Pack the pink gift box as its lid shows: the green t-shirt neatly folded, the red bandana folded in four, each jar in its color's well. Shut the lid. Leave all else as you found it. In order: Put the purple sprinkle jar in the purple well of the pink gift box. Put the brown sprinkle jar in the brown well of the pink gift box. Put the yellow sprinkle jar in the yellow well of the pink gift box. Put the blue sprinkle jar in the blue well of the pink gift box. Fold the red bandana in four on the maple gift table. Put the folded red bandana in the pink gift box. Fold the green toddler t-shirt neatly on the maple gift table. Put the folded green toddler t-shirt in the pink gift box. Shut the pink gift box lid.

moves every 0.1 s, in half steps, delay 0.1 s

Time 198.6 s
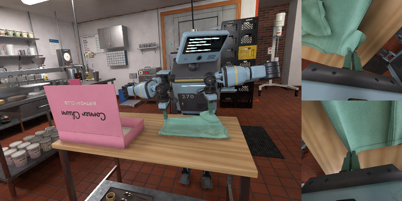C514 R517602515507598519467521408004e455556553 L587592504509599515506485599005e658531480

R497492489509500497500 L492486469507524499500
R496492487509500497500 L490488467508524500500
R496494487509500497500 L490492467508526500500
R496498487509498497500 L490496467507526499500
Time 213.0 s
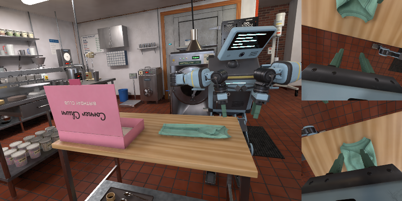C514 R598588471513599495466500406050e542540533 L631588459487599505534500594049e714531473

B497510500
B498506500
B499503499
B500502496
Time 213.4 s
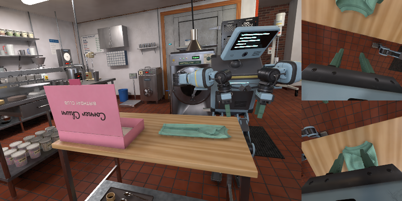C514 R601588471513599495466500406050e546540533 L634588459487599505534500594049e717531473

B501504492
B500507486
B500511481
B500514475
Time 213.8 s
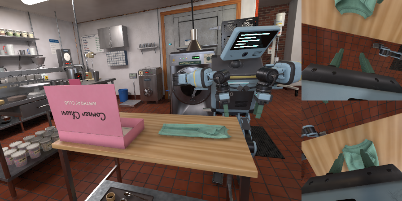C514 R599588473513599495462500408050e546540537 L631588459487599505539500592049e715531470

B500516470
B501518464
B501521460
B501524455
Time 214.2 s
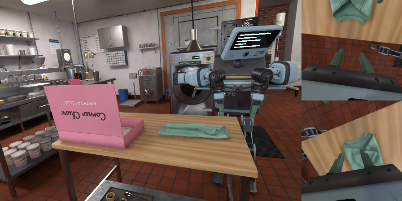C514 R593588478512599493452500412050e547540547 L623588461488599507549500587049e709531463

B501526451
B501528446
B502530442
B502532439
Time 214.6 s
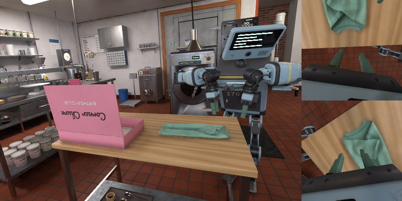C514 R587588485511599491440500420050e552540561 L614588464489599508561500579049e698531452

B502533436
B502535433
B502536431
B502537429
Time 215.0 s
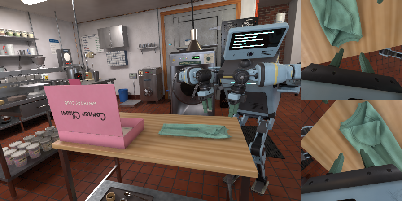C514 R580588497509599489425500434050e561540578 L603588470491599510575500566049e682531442

B503538426
B503539425
B503540424
B503540424
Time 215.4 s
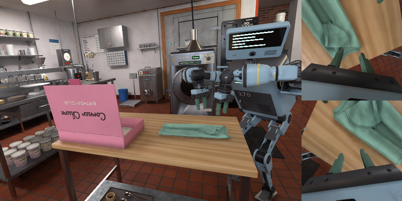C514 R574588511507599488412500452050e574540595 L591588480494599512588500547049e662531435

B503540424
B503539424
B502539424
B502539426
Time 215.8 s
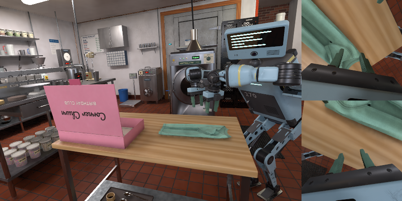C514 R573588526504599486403500474050e592540608 L582588492497599513597500526049e641531433

B502538428
B503537429
B503535432
R499502501 B502534434
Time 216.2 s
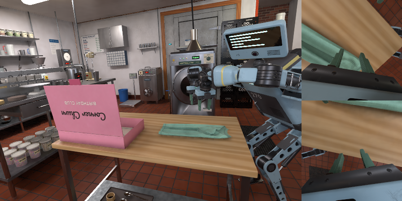C514 R575588542500599486400500497050e610540616 L575588507500599514600500502049e621531434

B502532438
B502531441
B501529445
B501527449
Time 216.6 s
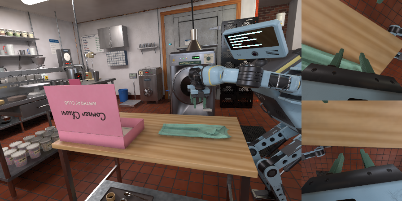C514 R578588552498599486401500513050e627540620 L573588517502599514599500486049e605531439

B501524453
B501522458
B501519462
B500517467
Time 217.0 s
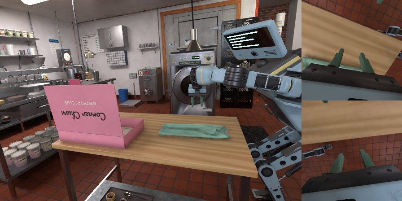C514 R582588561496599486404500527050e639540621 L573588527504599513596500472049e594531445

B500514473
B500511479
B500508484
B500506489
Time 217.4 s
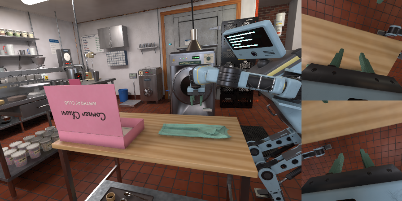C514 R584588564496599487405500532050e646540621 L573588531505599513594500467049e588531448

hold
B500502499
B501504500
B502509500
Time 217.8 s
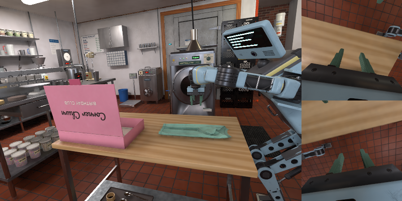C514 R584588564495599487406500533050e646540620 L573588531505599513594500466049e587531448

B503514500
B503518500
B504521499
B504525499
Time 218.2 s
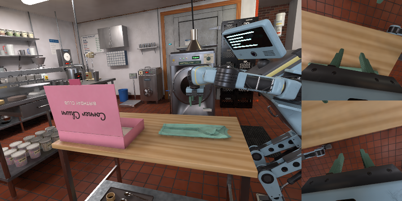C514 R581588558495599487406500533050e643540614 L569588525505599513594500466049e583531442

B505528500
B505531500
B506533500
B506535500
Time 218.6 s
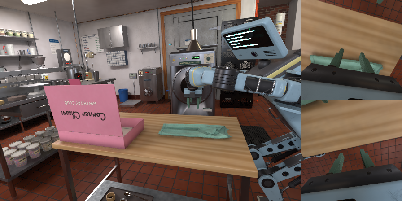C514 R574588546495599487406500533050e636540602 L562588513505599513594500466049e577531430

B507536500
B507537499
B507538499
B507538500
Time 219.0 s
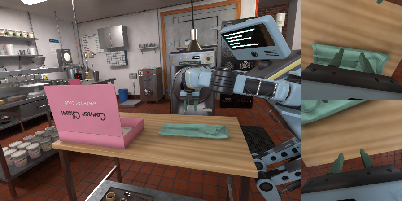C514 R565588530495599487406500534050e628540588 L553588497505599513594500466049e569531416

B507538500
B506537500
B506536500
B506533500
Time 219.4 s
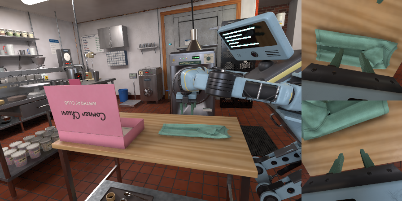C514 R558588518495599487406500533050e620540574 L546588485505599513594500466049e560531402

B506531499
B505528499
B505526500
B504522500
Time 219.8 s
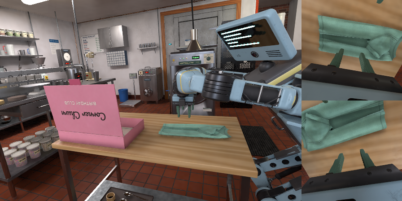C514 R552588507495599487406500534050e614540563 L540588474505599513594500466049e554531391

B503519500
B502514500
B502510500
B501506500
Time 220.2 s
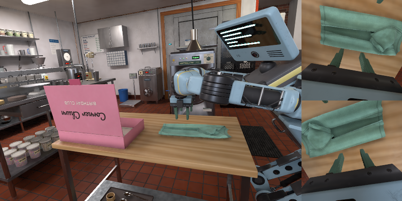C514 R548588501495599487406500534050e611540557 L536588468505599513594500466049e551531385

hold
hold
hold
hold
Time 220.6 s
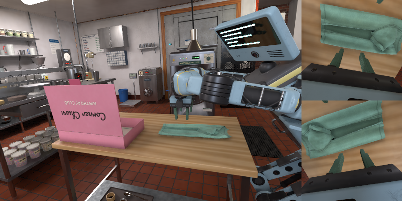C514 R548588501495599487406500534050e611540557 L536588468505599513594500466049e550531385

hold
R482510501 L484510507
R462520504 L467520515
R445530504500498500500 L453530524500498500500
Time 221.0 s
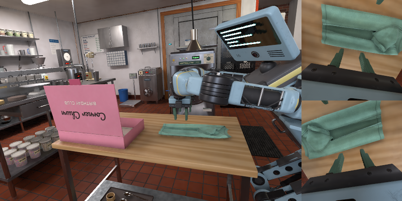C514 R544590501496599487406500534050e609542554 L533590469505599513594500466049e550533387

R435534505 L446536528
R432536505 L442538529500498500500
R429538505500498500500 L439538529500498500500e504528552
R431536503 L442536529501496501500e505524557
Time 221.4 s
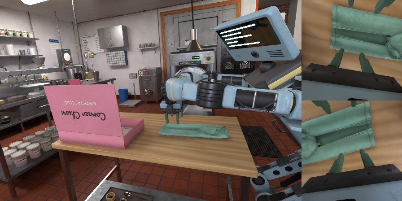C514 R530598502496599487405501532050e601546544 L521598475505599513594499467049e550540398

R436534504 L447534526e506522558
R448526504 L457526522e508524551
R460520502500498503500 L467520515
R476510501 L483510508
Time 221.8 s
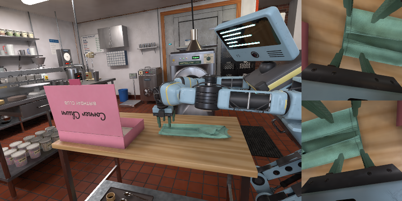C514 R519604503496599486405501531050e595550531 L511604480505599513595500468049e552545408

L494504503
hold
hold
R503508500 L504508499500498500500
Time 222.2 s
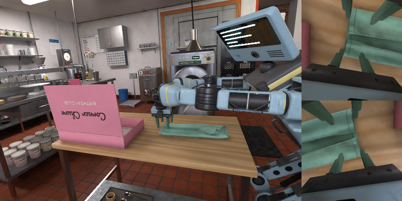C514 R518604503496599486405500531050e595550530 L510604480504599513595500468049e552545409

R507518499500498500500 L509516497500496500500
R509524497500496500500 L510522496500496500500
R504522499500496500500 L509522497500496500500
R501520499 L504522499
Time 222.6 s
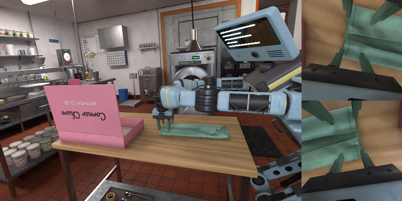C514 R519608502496599486404500529050e595553531 L512608480504599514596500471049e551547407

R501520499 L501520499
R500516500 L500516500
R500512500 L500512500
R500506500
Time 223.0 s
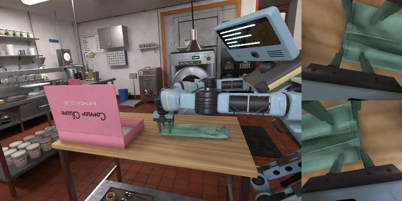C514 R519612502496599486404500528050e595554531 L512612480504599513596500471049e551549407

L500504500
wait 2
R503504500500500500490 L501504499499500499494
R504504499500500500490 L504504499499500499490
R507504499500500500490e503494509 L506504500
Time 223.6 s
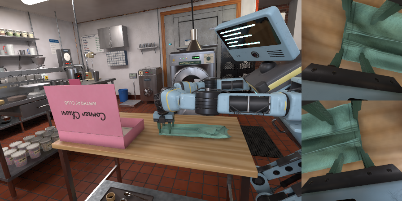C514 R519612502496599486404500529042e596555532 L513612480504599513596500471039e551549407

R507504499501500499490 L507504499500500500490
R507504499 L507504499500500500490
R506504497499500499492 L506504497500500500495
R507504499 L506504497
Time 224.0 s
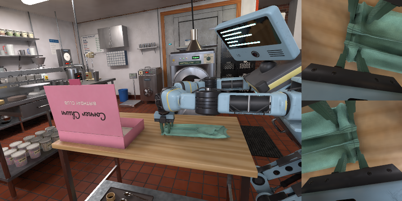C514 R521612502496599487404500528025e596553533 L514612479504599513596500471024e551548405

R507504499500500500494 L506504497500500500493
R507504499 L506504497
R506504497500500500493 L506504497499500499493
R506504497 L507504499
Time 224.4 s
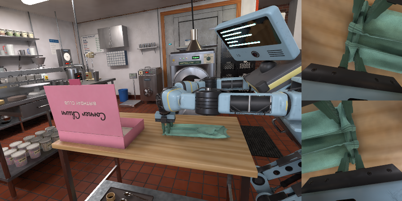C514 R522612501495599487404499528012e597553535 L515612479503599514596501471012e550548404

R507504499500500497496 L507504499500500500496
R507504499 L506504497
R507504499 L506504497
R506504500500500500500 L507504499
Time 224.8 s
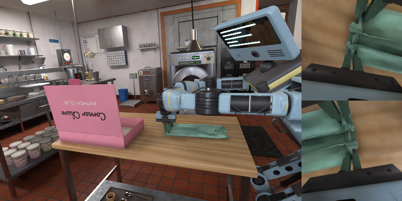C514 R523612501496599487404500528008e597553536 L516612479503599514596501471008e550548403

R506504500 L507504499
R504504499 L506504497
hold
hold
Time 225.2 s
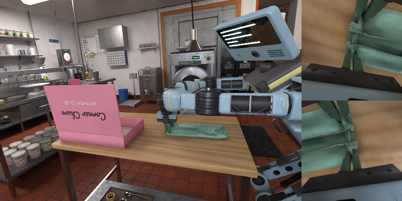C514 R524612501496599487404500529008e598553537 L517612478503599514596501471008e550547402

L500504500
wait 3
R504492499500500500500 L504490499
R509478497500500503500 L506476497500500503500e499478490
R510466499501500504500 L509464497501500504500e499470487
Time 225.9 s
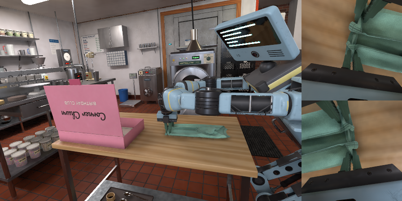C514 R525609500494599487404498529008e598552539 L518609478502599514596502471007e550545401

R510460499501500504500 L511460497501500504500
R510460496501500504500 L511462497501500504500
R513468496501500504500 L511466497501500504500
R513468496501500504500 L513468496501500504500
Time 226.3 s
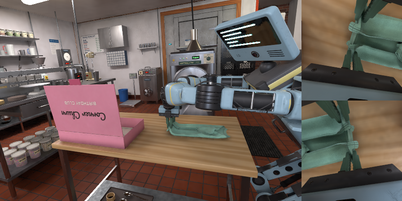C514 R527601500491599488404495528008e600548542 L521601477499599515596506472007e550540398

R516470496501500504500e511474517 L516468496501500504500
R517470495501500504500e510476516 L517470495501500504500
R520470495501500504500 L518470493501500504500
R521470493501500504500 L521470493501500504500
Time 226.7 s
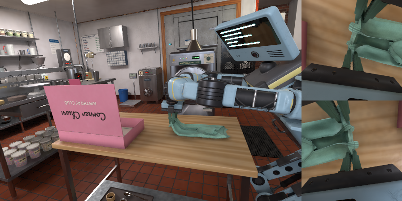C514 R531595499488599489405491529008e603544546 L524595476496599516596509472007e550536393

R524470493501500504500 L524470493501500504500e504472482
R528470492501500504500 L528468492501500504500
R530468490501500504500 L531470492500500506500
R533472490503500506500 L533474490500500506500
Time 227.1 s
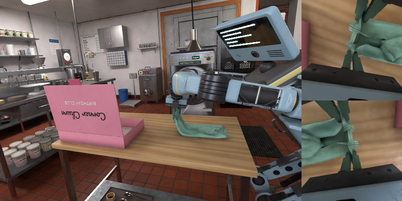C514 R537588497484598490405488529008e606540550 L530588475492598517595513472007e551530389

R533476490503500506500 L531476489503500506500
R533480490501498504500 L533480490501500504500
R534482489501498504500 L535482490501500504500
R537486489500500506500e515482516 L535484490501500504500
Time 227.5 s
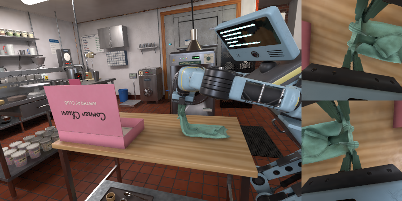C514 R544584495480598492405483528008e609537554 L537584472488598518595517472007e552527385

R537486489500500506500 L537486489503500506500
R537490489501500504500 L537490489501500507500e507480485
R537494489503500506500 L537494489500500506500e509478489
R537498489503500506500 L537498489501500504500
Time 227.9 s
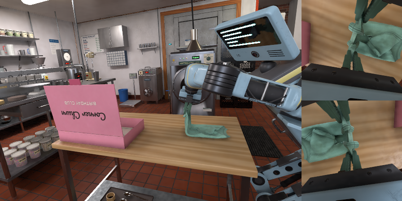C514 R552581492476597493406479527008e612535557 L545581470483597519594522472007e553522382

R537500489501500504500 L537502489501500504500
R537504489501500504500 L537504489501500504500
R537506489501500504500 L537506489501500504500
R535508490503500506500 L535508490501500507500
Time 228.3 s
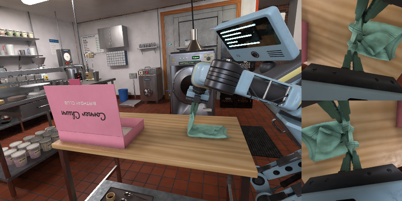C514 R560582490472596494407475527008e615534560 L553582467480596521593525473007e554521379

R534510489503500506500 L535508490
R534512489501500504500 L534510492501500504500
R533516490501500504500e507498507 L531514492503500506500
R531520492501500504500e506498506 L530520490501500507500e503492503
